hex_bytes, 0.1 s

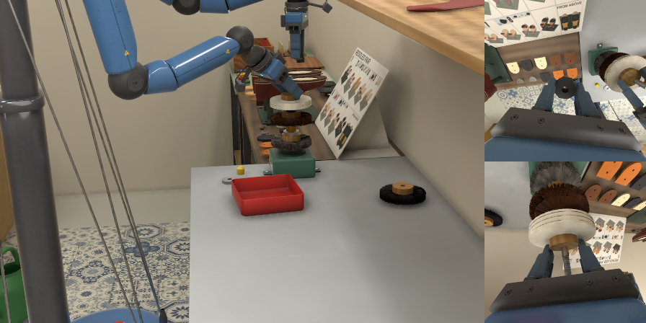R 120 444 1939, 61 71 36, -50 0 87, 48. L 151 370 2116, 0 100 0, -28 0 -96, 38. Base. Camera 682, -1 32 95, 100 4 0

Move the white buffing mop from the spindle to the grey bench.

7D77FF7DB800800800979800800800800800800B26800800800
